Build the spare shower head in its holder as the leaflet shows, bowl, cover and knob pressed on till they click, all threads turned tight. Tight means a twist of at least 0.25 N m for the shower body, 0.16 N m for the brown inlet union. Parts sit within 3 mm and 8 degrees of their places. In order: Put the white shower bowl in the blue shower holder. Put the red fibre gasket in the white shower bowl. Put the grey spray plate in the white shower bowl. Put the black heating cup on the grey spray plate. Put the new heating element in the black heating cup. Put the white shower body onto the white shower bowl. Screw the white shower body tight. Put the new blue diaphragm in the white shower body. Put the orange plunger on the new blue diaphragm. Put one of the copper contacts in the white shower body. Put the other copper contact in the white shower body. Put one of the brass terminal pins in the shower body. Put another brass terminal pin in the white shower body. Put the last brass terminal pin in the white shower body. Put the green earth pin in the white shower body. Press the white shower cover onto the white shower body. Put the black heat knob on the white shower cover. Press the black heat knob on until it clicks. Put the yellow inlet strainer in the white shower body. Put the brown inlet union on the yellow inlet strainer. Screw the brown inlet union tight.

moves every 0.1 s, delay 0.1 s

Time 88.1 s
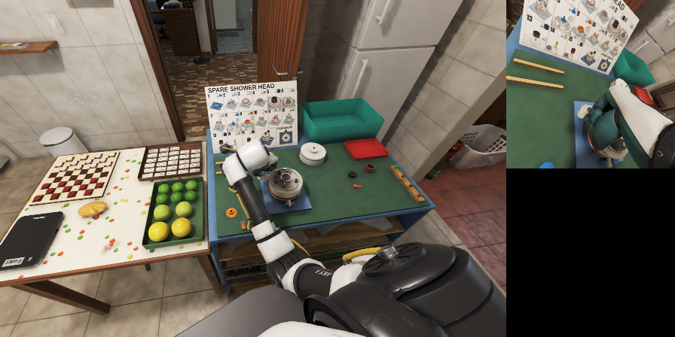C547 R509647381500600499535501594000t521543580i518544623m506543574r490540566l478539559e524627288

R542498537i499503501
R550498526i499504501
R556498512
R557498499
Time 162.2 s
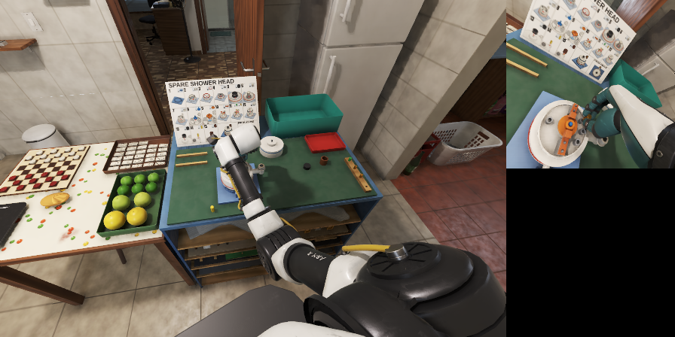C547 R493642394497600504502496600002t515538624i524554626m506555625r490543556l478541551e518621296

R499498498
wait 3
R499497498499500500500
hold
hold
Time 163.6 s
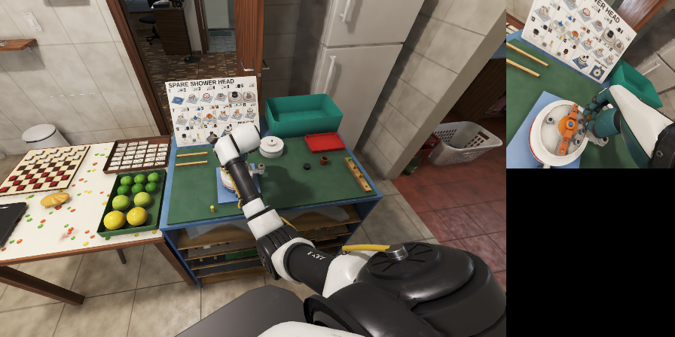C547 R492642393497600503502497600002t515538624i524554626m506555625r490543556l478541551e517621296

R500501499
R500501499
R500501499
R500502498
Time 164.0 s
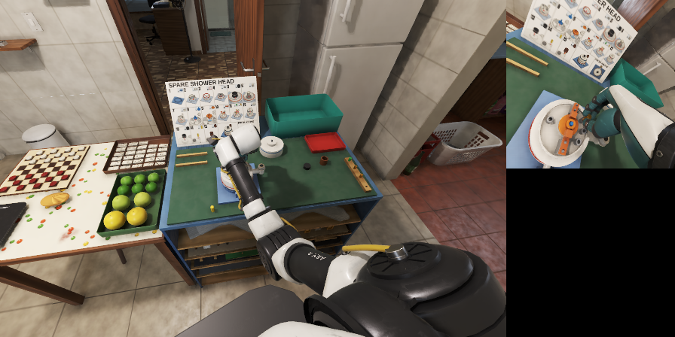C547 R493643394497600503502497600002t515538624i524554626m506555625r490543556l478541551e518621296

R499502498
R499502499
R499502499
R500502499
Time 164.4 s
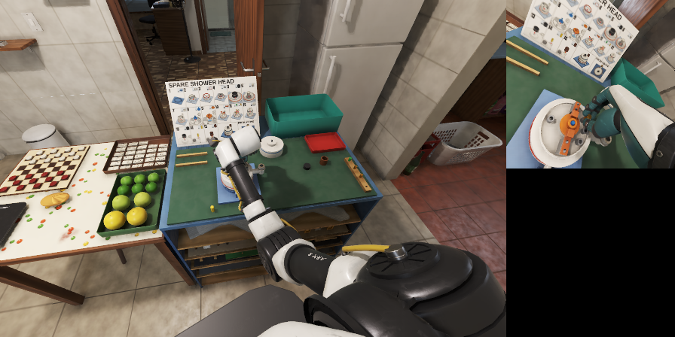C547 R492645394497600503502497600002t515538624i524554626m506555625r490543556l478541551e518622296

hold
R500498499
hold
hold
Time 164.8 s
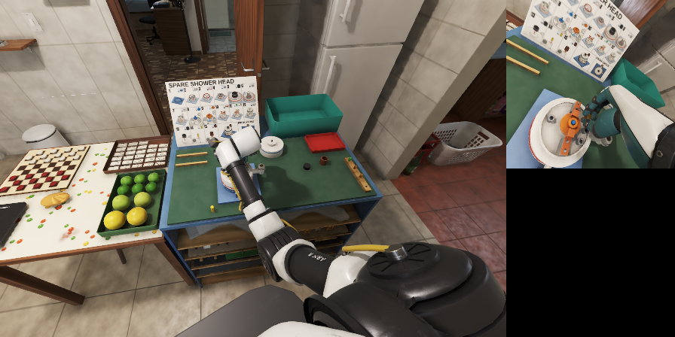C547 R493645394497600503502497600002t515538624i524554626m506555625r490543556l478541551e518622296

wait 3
Rt500506498
Rt500503499i500499499m500499499
Rt500499500i500501500m500501500
Rt500497500i500503500m500503500
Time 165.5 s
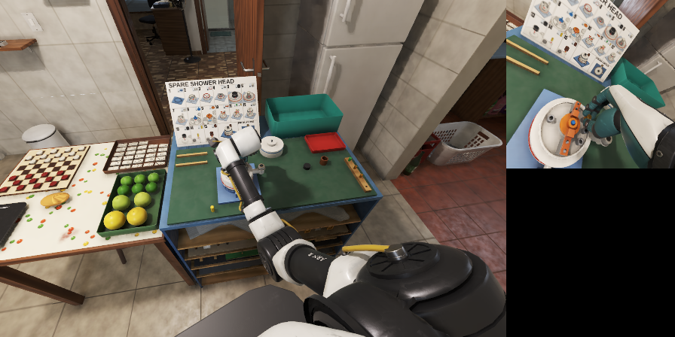C547 R493645394497600503502497600003t515537624i524554626m506555625r490543556l478541551e518622296

Rt500495500i500505500m500505500
Rt500494500i500508500m500506500r500499502l500499502
Rt500496500r500498506l500498505
Ri500503500r500498505l500499504
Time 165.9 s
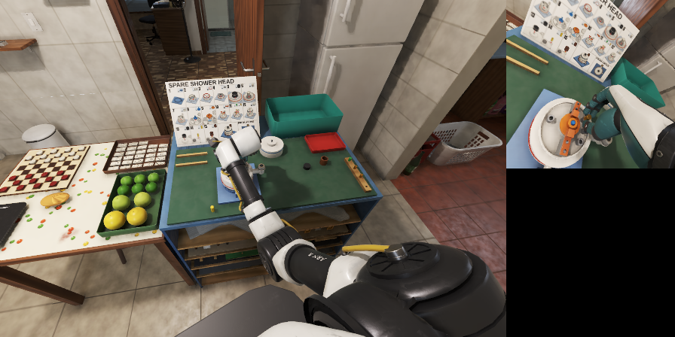C547 R493645394497600503502497600012t515533624i524559625m506560625r490543556l478541551e518622296

Rr500497505
R500490498r500498503l501500502
R502478498r500499503
R516475499500501500500r500500502l500500502
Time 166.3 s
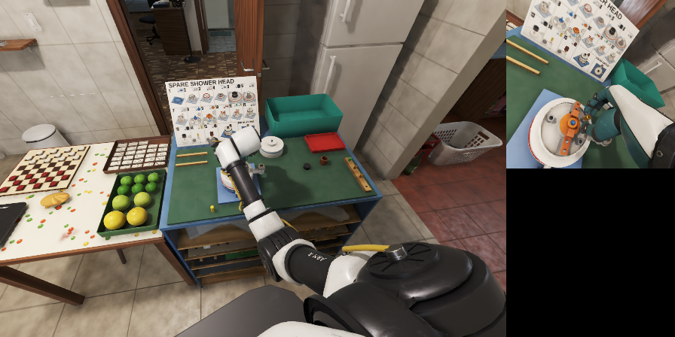C547 R493644393497600503502497600017t515531624i524563625m506563625r490539562l478540555e518622296

R535481499500503500500r500500502l500500502
R548487498500504500500r500500502
R552491498500504500500l500500502
R553494498499505499500r500501501
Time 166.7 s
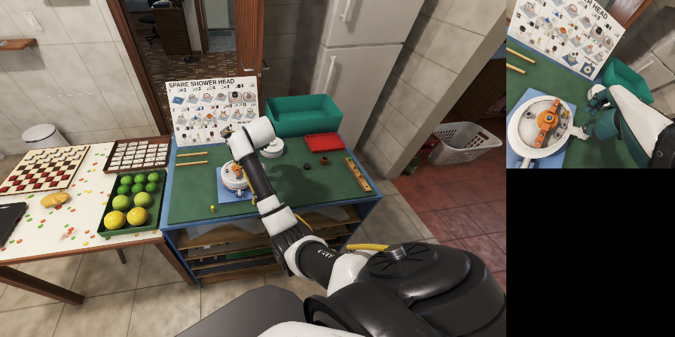C547 R506636394497600503505497600017t515531624i524563625m506563625r490539565l478540558e529622298

R553496498499507499500
R553497498499509500500l501499501
R553497498500510500500
R552498498500511499500
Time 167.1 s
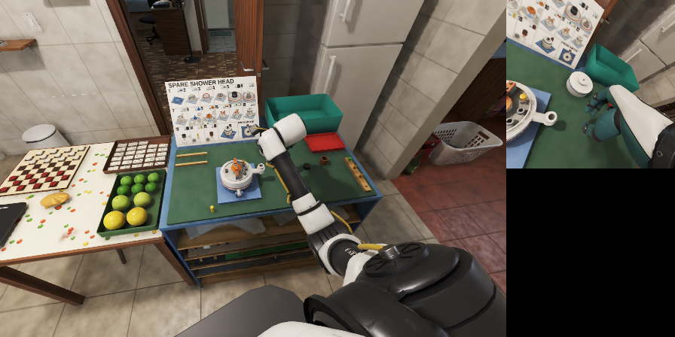C547 R529635393498600502515498599017t515531624i524563625m506563625r490540566l478540559e551621299

R553500499499512499500
R552501499499512500500
R552502499500513500500
R551503498500513499500
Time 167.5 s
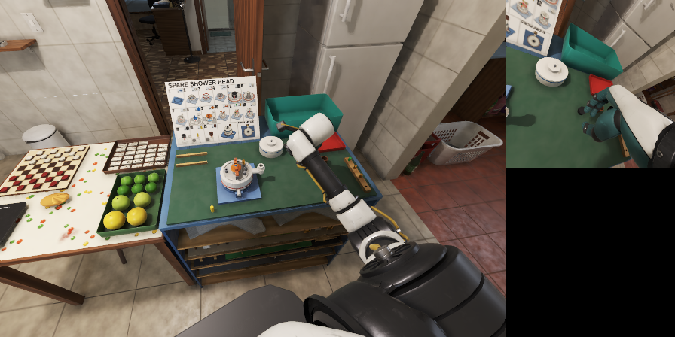C547 R552636393499600502532499595017t515531624i524563625m506563625r490540566l479539560e574614298

R552504498499513499500
R551505499499512500500
R553506499499511500500
R553508499500510499500
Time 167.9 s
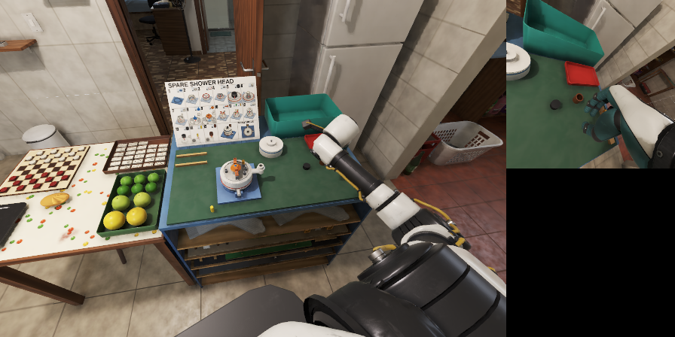C547 R574638393499600501549499587017t515531624i524563625m506563625r490540566l479539560e592601295

R551510499500509499500
R549513498500507500500
R549516499500506500500
R543522499500505499500
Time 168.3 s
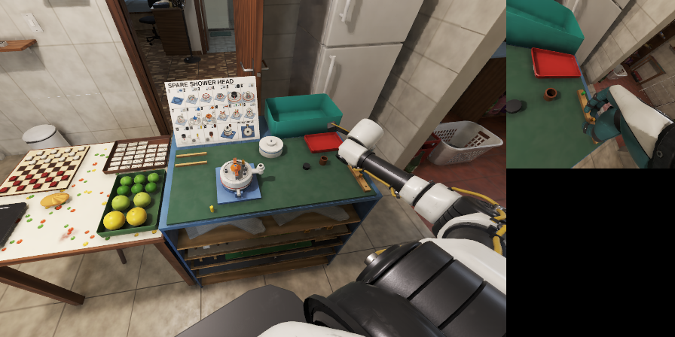C547 R597643393500600501560500580017t515531624i524563625m506563625r490540566l479539560e602587293

R535527498500504499500
R522527498
R510524499500501500500
R501515499
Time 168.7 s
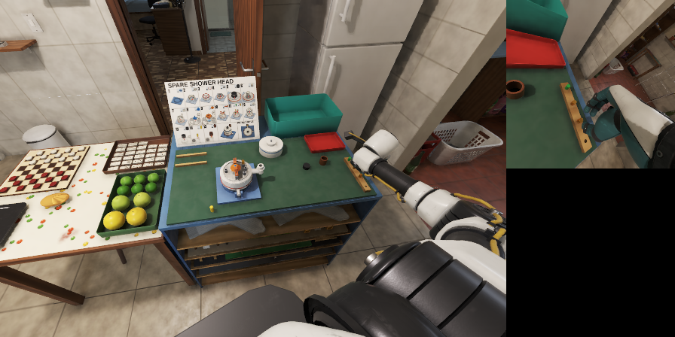C547 R613654392500600500565500576017t515531624i524562625m506563625r490540566l479539560e600592292

hold
R498499499
hold
hold
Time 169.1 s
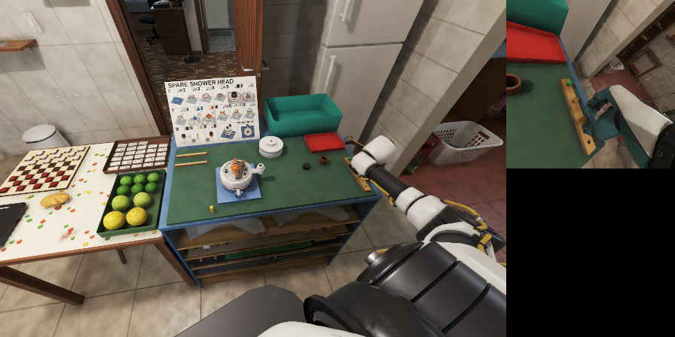C547 R613659392500600500565500576017t515531624i524562625m506563625r490540566l479539560e597596292

R499501499
R499504499
R499507499500500499500
R500509499
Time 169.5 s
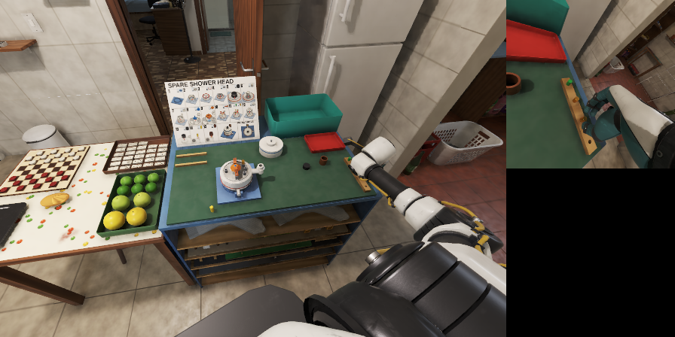C547 R613660392500600500565500576017t515531624i524562625m506563625r490540566l479539560e596597292

R500508499
R499505498
R499502499
R499500499
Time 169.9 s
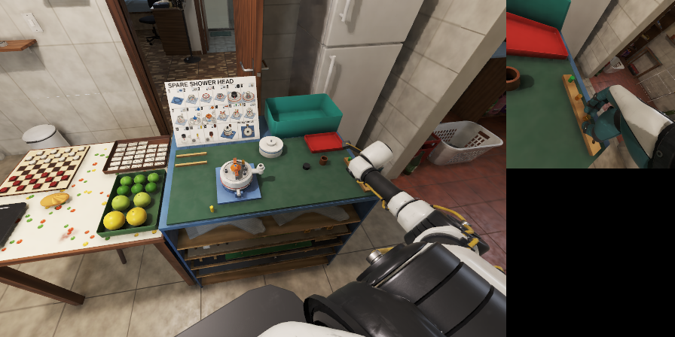C547 R614664392501600500565500576017t515531624i524562625m506563625r490540566l479539560e594600292

hold
hold
Rt500501500i500497500m500498500
Rt500504500i500495500m500496500
Ri500495500m500496500
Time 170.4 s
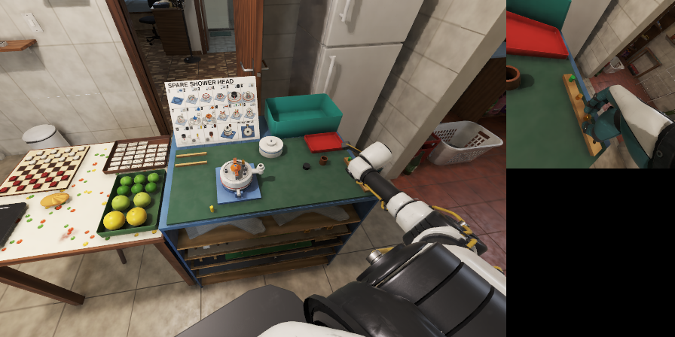C547 R614664392501600500565499576015t515531624i524561625m506562625r490540566l479539560e593601293

Ri500495500m500496500
Rt500503500i500495500m500496500
Ri500494500m500496501
Rt500503500i499494499m500495500
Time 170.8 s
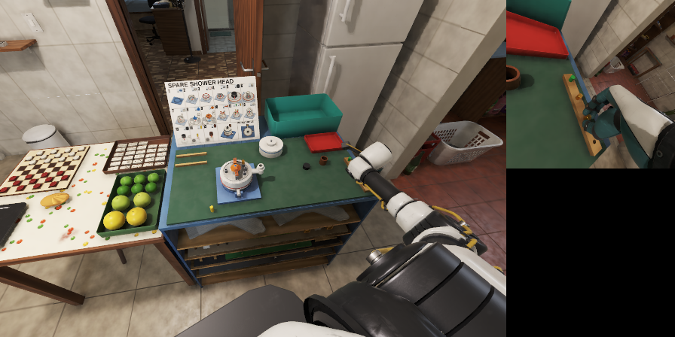C547 R614664392501600500565500576006t515535624i524555626m506557625r490540566l479539560e593601293

Rt500499500i499499499m500495500
Rt500503499i499498499m500499499l500500499
Rt501508498i499496499m500498498r500500498l500500498
R499498499t501508498i499496499m500499498r500500497l500500497
